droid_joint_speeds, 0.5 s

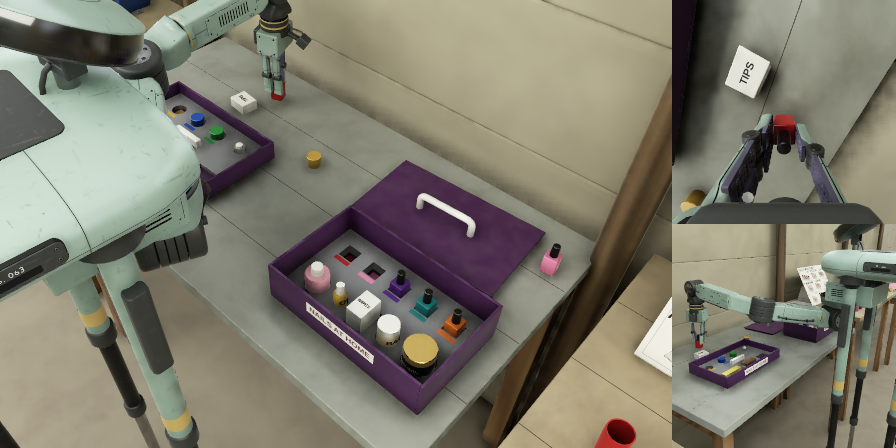R joints -69 101 88 67 82 96 67, 739 368 61, 0 2 -100, 90 43 0, 27. Torso joints 572. Base. Camera -52 -684 914, 48 51 -71, 74 -68 1

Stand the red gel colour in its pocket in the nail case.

[-0.25, 0.09, -0.17, 0.86, -0.17, 0.00, -0.48, 0.82, 0.000, 0.000, 0.000, 0.000]
